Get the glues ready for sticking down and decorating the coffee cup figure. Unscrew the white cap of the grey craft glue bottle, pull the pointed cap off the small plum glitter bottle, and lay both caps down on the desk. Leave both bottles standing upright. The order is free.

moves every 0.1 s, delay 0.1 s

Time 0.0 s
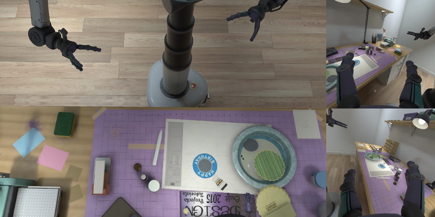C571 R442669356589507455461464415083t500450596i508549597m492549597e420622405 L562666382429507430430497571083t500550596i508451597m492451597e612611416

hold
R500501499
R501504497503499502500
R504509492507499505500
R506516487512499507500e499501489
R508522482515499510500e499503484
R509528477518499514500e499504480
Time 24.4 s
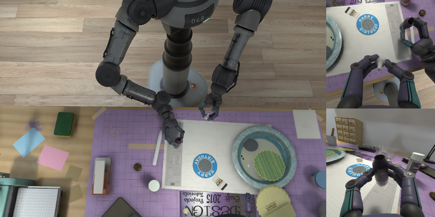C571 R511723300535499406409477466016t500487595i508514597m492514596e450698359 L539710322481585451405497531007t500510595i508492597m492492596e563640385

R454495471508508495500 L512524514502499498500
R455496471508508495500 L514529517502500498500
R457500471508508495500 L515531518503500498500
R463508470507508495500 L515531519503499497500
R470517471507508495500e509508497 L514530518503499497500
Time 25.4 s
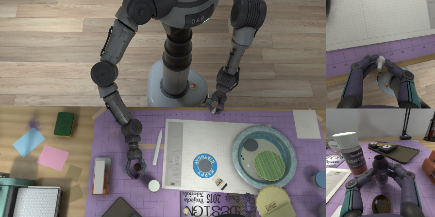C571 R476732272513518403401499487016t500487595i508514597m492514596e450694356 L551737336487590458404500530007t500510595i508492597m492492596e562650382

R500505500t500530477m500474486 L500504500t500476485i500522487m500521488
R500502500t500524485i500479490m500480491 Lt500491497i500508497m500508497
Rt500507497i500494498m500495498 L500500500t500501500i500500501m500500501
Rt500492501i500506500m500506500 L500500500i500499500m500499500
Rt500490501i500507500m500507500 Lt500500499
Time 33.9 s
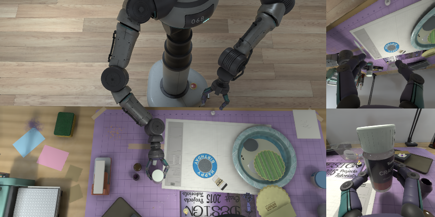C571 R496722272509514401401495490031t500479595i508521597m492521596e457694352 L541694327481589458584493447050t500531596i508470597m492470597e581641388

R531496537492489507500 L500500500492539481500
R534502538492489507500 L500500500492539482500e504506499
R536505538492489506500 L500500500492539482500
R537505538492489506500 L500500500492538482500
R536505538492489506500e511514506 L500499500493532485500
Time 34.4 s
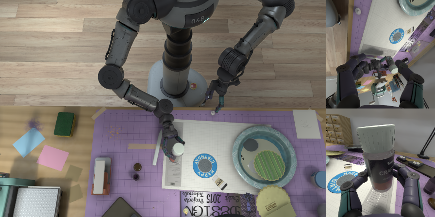C571 R513720292528502404406481473031t500479595i508521597m492521596e455697355 L541694327482589459522463410050t500531596i508470597m492470597e583643388

R535505538492489506500e512514506 L500500500495523489500
R533505535493490506500e513513505 L499502500497514494500
R530504531493491505500 L498505498499507497500
R522503523495493504500 L498509496499506497500
R514502515497495503500 L497513495499508496500
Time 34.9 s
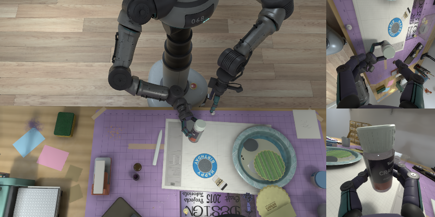C571 R531723311545493411415466460031t500479595i508521597m492521596e461704358 L541695327482589459480455413050t500531596i508470597m492470597e583645387

R506500507 L496515494498509496500
L497515494498508496500
R500500500 L498512495499506497500
R500500500 L498507497499505498500
L499503499
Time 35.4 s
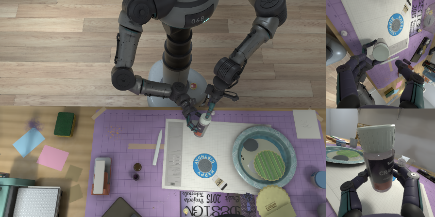C571 R535723315549492413418463457031t500479595i508521597m492521596e463705358 L539702324482589459465455418050t500531596i508470597m492470597e580650385

hold
hold
L500502499501500500500
L499505497
L498509495501500500500
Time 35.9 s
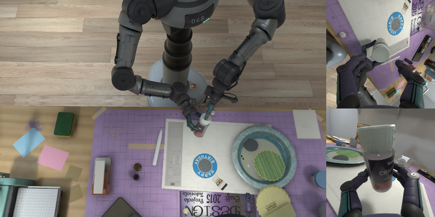C571 R535723315549492413418463457031t500479595i508521597m492521596e463705358 L539703323482589459463455419050t500531596i508470597m492470597e579651384

L498512494502500500500
L498513495
L498511496
L499508497
L499504498
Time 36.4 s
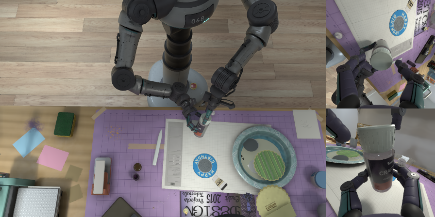C571 R535723315549492413418463457031t500479595i508521597m492521596e463705358 L538709321482590461463457418050t500531596i508470597m492470597e576656382

L499502499
hold
hold
L500499500t500498500i500502500m500501500
Lt500495500i500505500m500504500
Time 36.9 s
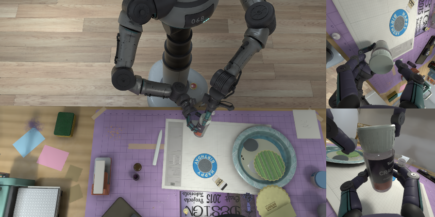C571 R535723315549492413418463457031t500479595i508521597m492521596e463705358 L538711320482590461463457418050t500531596i508470597m492470597e575657382

Lt500495500
Lt500496500i500505500m500504500
Lt500495500i500505500m500505500
Rt500533482i500469485m500470485 Lt500495500i500505500m500505500
Lt500495500i500505500m500505500
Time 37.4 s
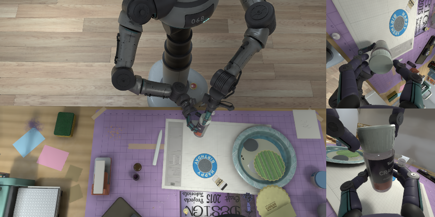C571 R535723315549492413418463457031t500479595i508521597m492521596e463705358 L538710320482590461463457418039t500525596i508476597m492474597e575657382

Lt500495500i500505500m500505500
Lt500501500i500501500m500506500
Lt500499500m500501500
Lt500484495i500511497m500511497
Lt500470486i500522492m500520492
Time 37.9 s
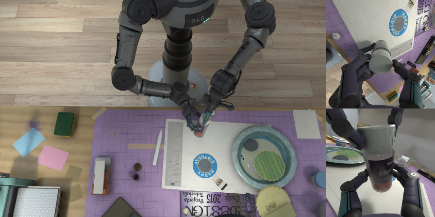C571 R535723315549492413418463457031t500479595i508521597m492521596e463705358 L538710320482590461463457418034t500524596i508479597m492479597e575657382

L500500500500500501500t500470485i500523491m500523491
L500500500501495503500t500473488i500521493m500522492
L500499500502489505500e502503500
L500499501504481508500
L500500501506473511500t500472485i500524491m500525490
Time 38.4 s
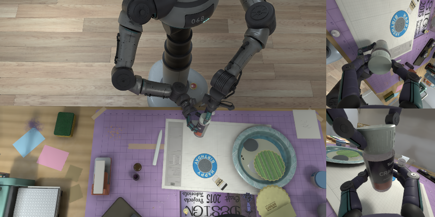C571 R535723315549492413418463457031t500479595i508521597m492521596e463705358 L538710320481590461471457415029t500520595i508480596m492479597e575658382

L500499500508464516500t500469482i500526489m500528488
L500499500509456519500t500467479i500528487m500530486
L500499500510452521500
L500499500510451521500e499498500
L500499500510450521500
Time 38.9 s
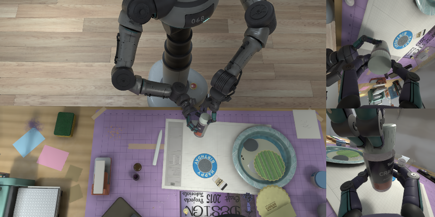C571 R535723315549492413418463457031t500479595i508521597m492521596e463705358 L538710320481590462543473414028t500519595i508480596m492479597e574656382

L500499501510450521500
L500499501510451521500
L500499500510451521500e499498500
L500499500510451521500
L501499500510451521500
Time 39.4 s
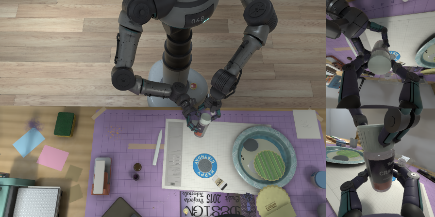C571 R535723315549492413418463457031t500479595i508521597m492521596e463705358 L538710320481590461597513482028t500519595i508480596m492479597e574654382

L500499500511451521500
L500499501511451521500
L500500501510451521500
L501500501510451521500
L500499500511450521500e495496500
